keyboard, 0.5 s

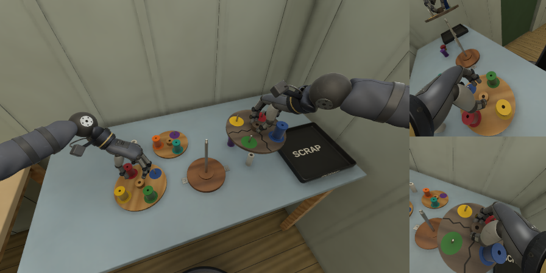R 163 397 408, -31 95 -6, -19 0 98, 22, tips 15 27 124, 23 63 125, 6 66 126, -10 42 56, -22 42 51. L -237 550 320, 4 95 -31, -99 0 -14, 42, tips 15 -18 124, 24 -75 125, 6 -75 125, -10 -40 66, -21 -39 59. Base. Head 0 48. Camera 630, 0 74 67, 100 0 0

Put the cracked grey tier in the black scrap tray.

R> d105 f42 w27 e2 x15
